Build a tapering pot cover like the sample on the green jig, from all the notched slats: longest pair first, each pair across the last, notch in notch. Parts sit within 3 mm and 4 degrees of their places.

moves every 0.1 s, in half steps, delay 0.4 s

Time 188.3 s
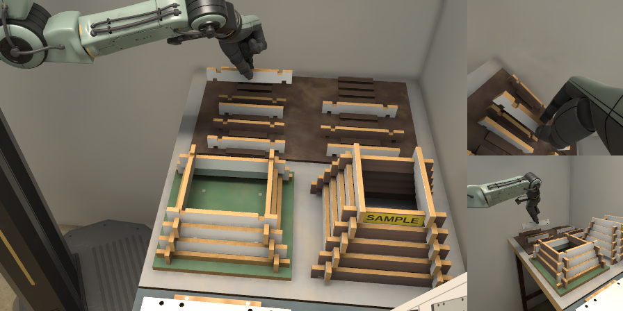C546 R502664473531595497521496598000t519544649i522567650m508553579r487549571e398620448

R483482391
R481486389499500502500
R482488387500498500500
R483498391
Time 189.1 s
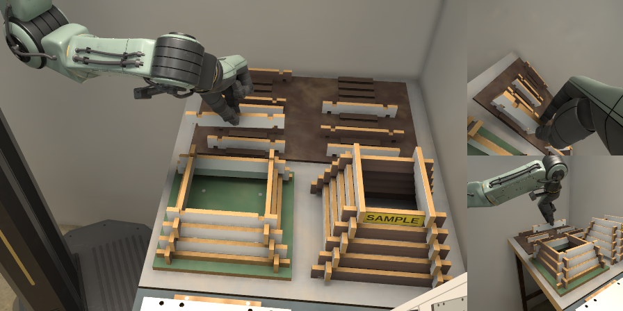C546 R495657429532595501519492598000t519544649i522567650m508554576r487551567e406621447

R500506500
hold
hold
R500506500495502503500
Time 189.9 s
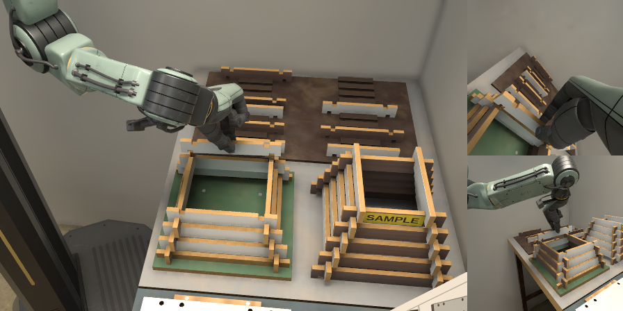C546 R493663418531595499519494598000t519544649i522567650m508554576r487551567e410620443

R500516500
R500516500
R500514500
R500508500
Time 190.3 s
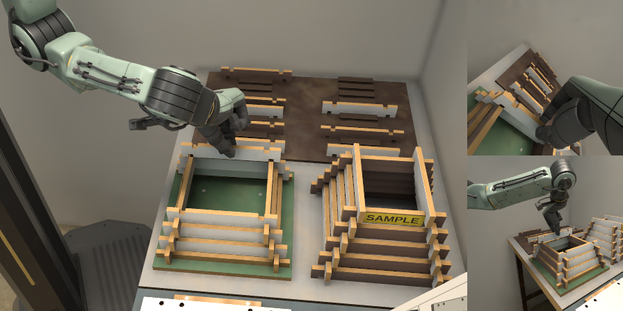C546 R493667418530595496520498598000t519544649i522567650m508554576r487551567e409620444

hold
hold
Rt501505498i501495498
R500500500t500499500i500499500
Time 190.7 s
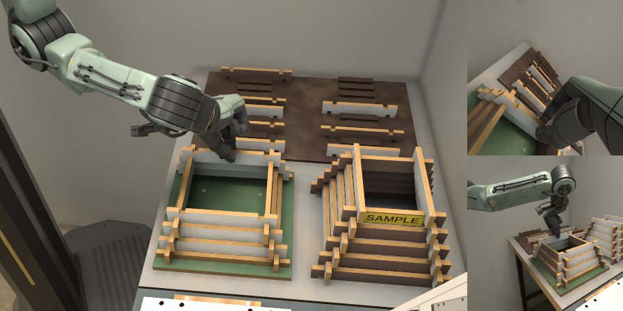C546 R493669418530595496520497598000t519544649i522567650m508554576r487551567e409620444

Ri500501500
R500496500
R500480500t500499500i500501500
R502460507499500502500i500501500
R507450536t500498500i499503500m500500501r500500501
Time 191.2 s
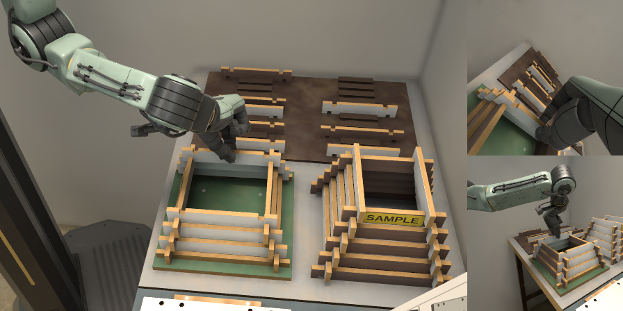C546 R493669418530595496520497598000t519543649i522568651m508554576r487551567e409621444

R513452569501500504500m500500502r500498506
R517474596501500509500i500502500m500499508
R519498609503500509500m500499506r500499507
R521514612503500509500m499499509r500499507
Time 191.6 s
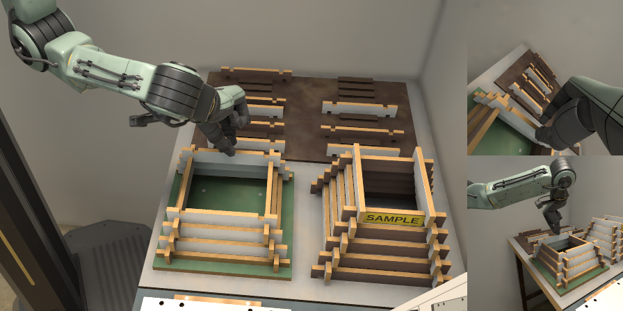C546 R494662421529596496521498598001t519542649i521570651m508554576r487551567e409621445

R523520610503500509500m499500506
R523524610505500510500m500500506
R521524610505502510500r500500501
R521524612503502509500r500500501
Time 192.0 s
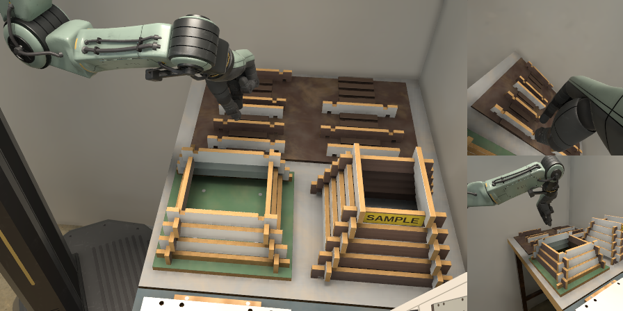C546 R497660444521598496521500598002t519541649i521572651m508552584r487549576e406621447

R521524612503500509500
R521524612506500508500
R521526610506500508500
R522530608505500510500
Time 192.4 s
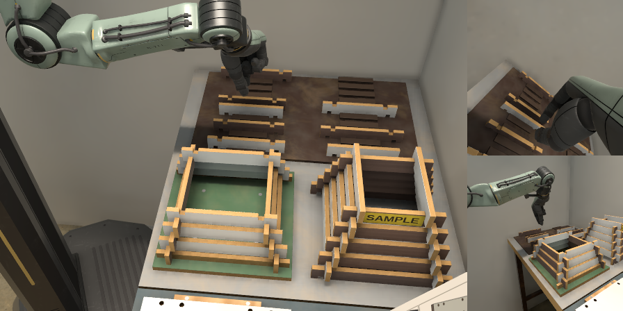C546 R501664466514599496522501598002t519541649i521572651m508552590r487548579e407621447

R522536608506500508500
R519544598504500506500
R515550583503502505500
R509546551
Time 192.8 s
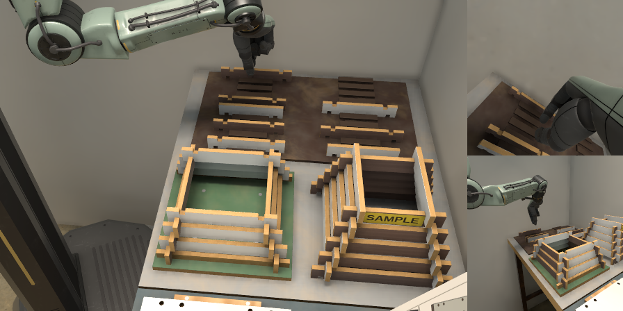C546 R506671494504600498522501598002t519541649i521572651m508552590r487548580e417620449

R504540520504500501500
R501524504
hold
R499502502
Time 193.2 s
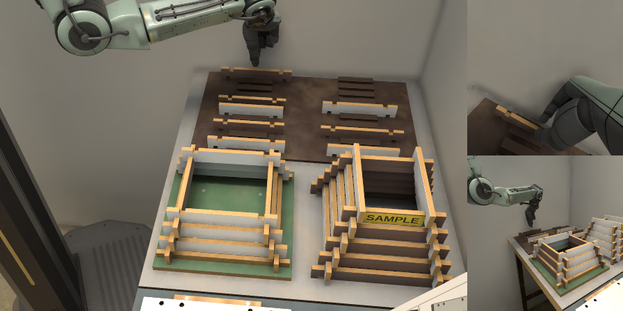C546 R509681512500600498522502597002t519541649i521572651m508552590r487548580e426618454

hold
R499502502m499500500
R499512502
R499522502
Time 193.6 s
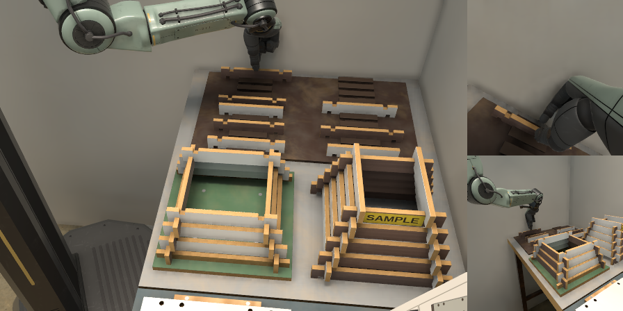C546 R509684512499600501522500597002t519541649i521572651m508552590r487548580e426618454

R501526503
R501524503
R499516502
R499506502
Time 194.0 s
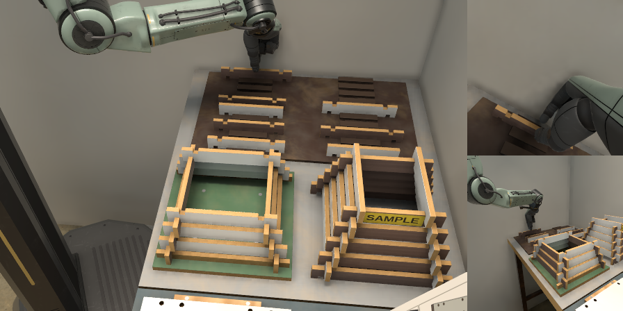C546 R509686512499600501522499597002t519541649i521572651m507552590r487548580e426618454

hold
Rm501501500
Rt500502500i500497500
Rt500506500i500494500
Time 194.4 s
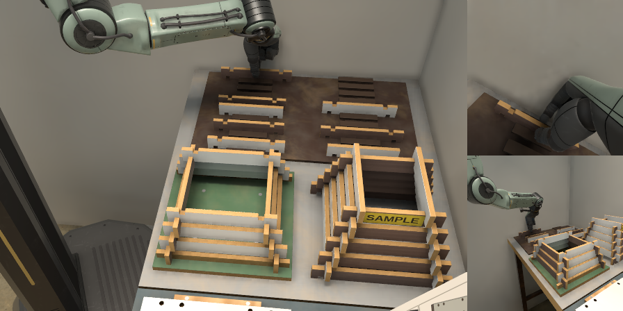C546 R509690512500600501522499597002t519541649i522572651m507552589r487548580e427618455

R501502503i501493500m500500501
Rt501503500i501494500
R501498503t501504498i501494498m499500500r500500499
R501476503t501508497i501491496m500500497r500500497
R500448500t502512496i502489495m500499496r500500496
R499418489498500499500t501511496i502490496m500500496
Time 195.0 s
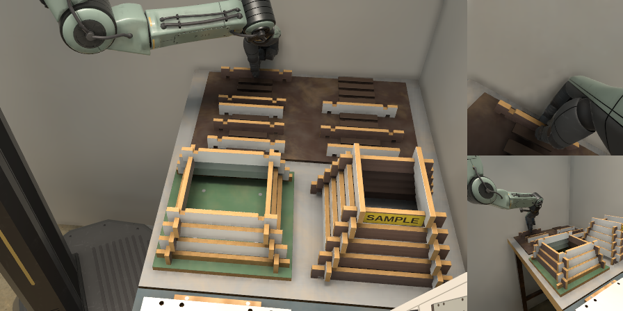C546 R509690512500600501522499597000t519544649i522568652m508552589r487548580e427618455

R498402474m500500496r500500497
R496410442t501510497m500500496r500500497
R493430410m500500496r500500497
R492452388499502502500m500500496r500501497
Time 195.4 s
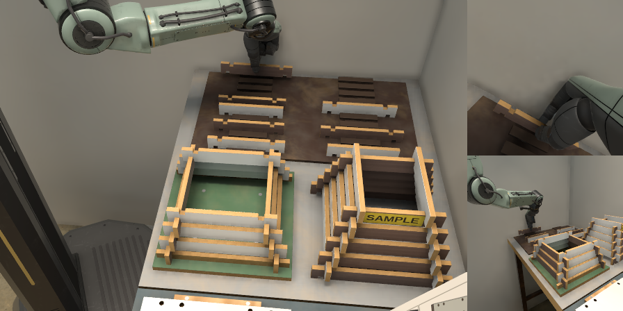C546 R509682512500600501522499597000t519544649i522567650m508552586r487548576e425618454

R491468379499508502500t502510497m500500496r500501497
R485478377499524502500
R481482376497540501500m500501497r500501497
R477484377497552501500
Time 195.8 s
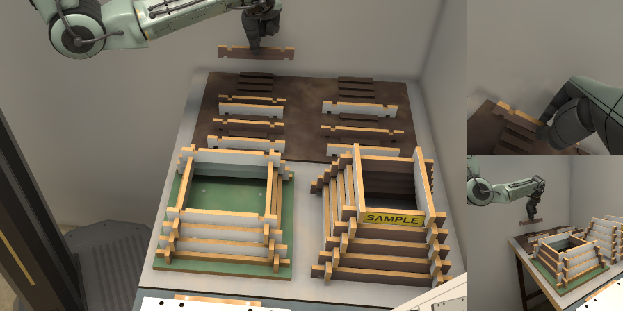C546 R508665500501600501522499597000t519544648i522567650m508552582r487548573e423619451

R472486379499558502500
R467486386499560502500m500501499r500502499
R464486392498562499500
R459488399496562499500
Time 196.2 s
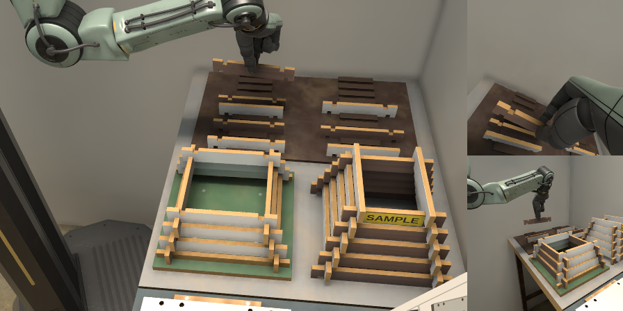C546 R505659473501600502539498592000t519544648i522567650m508553578r487550570e414620447

R456488402497562501500
R449486404498562499500
R445486402496562499500
R440488399497562501500
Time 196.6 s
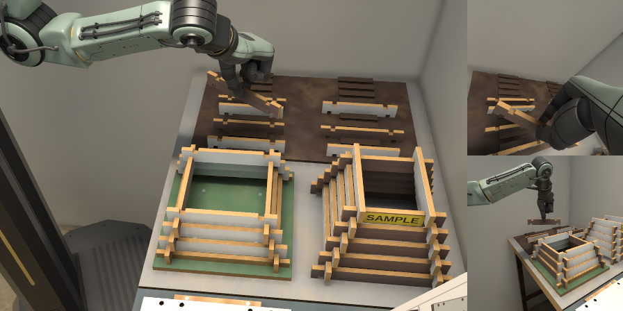C546 R498656445502600503580497560000t519544648i522567650m508554576r487552568e396620451

R436492397497560501500
R438502400496552501500
R445512409496542501500
R465528440497526501500
